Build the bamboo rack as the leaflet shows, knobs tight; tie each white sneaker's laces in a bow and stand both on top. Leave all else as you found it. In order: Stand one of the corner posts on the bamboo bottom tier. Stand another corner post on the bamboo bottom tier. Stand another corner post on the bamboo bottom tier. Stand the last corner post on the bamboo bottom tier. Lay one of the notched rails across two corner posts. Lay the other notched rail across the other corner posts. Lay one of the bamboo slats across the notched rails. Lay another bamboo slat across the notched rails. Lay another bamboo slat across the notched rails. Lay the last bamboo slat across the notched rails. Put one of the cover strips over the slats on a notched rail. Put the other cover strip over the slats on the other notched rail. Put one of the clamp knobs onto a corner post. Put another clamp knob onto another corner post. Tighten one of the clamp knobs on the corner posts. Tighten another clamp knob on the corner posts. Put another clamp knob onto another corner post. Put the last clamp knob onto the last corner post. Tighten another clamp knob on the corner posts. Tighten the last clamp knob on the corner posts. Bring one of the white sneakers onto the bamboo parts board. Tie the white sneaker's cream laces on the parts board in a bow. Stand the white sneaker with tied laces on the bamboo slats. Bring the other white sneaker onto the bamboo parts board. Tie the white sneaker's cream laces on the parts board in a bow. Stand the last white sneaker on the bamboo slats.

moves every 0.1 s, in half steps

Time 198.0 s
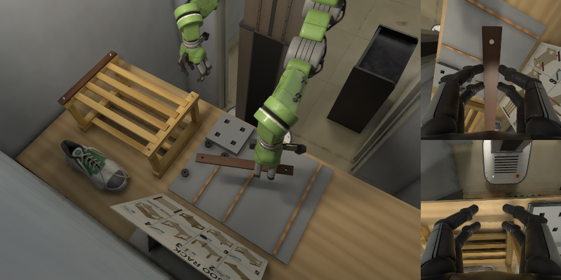C561 R474721448500600500583500444042t518471647i518529647m482529647r482472647e497675520 L529701340500600500482500402022t518519646i518481646m482481645r482519646e557661408

L447496528498462501500e488500508
L446496530500462500500e488500506
L448496534501464502500e488500508
L449496536501464502500e488500508
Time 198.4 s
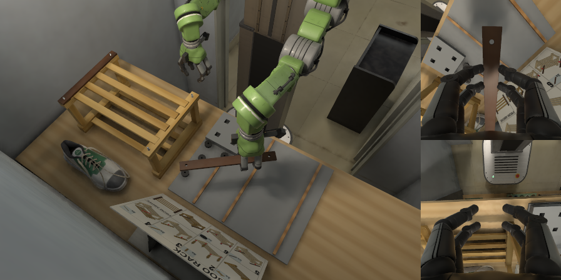C561 R474721448500600500583500444042t518471647i518529647m482529647r482472647e497675520 L516700347501600500513500401022t518519646i518481646m482481645r482519646e555661409

L452498538501462502500e489500510
L453498540501462502500e490500512
L456496541501464502500e492502511
L457496543500464500500e493500513
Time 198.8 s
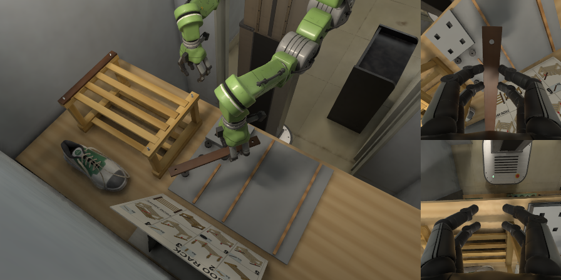C561 R474721448500600500583500444042t518471647i518529647m482529647r482472647e497675520 L506699356500600500539500408022t518519646i518481646m482481645r482519646e553661411

L459496546500462500500e493502513
L457496552501462502500e494500514
L452498561501462502500e493502517
L447498568499464503500e491500518
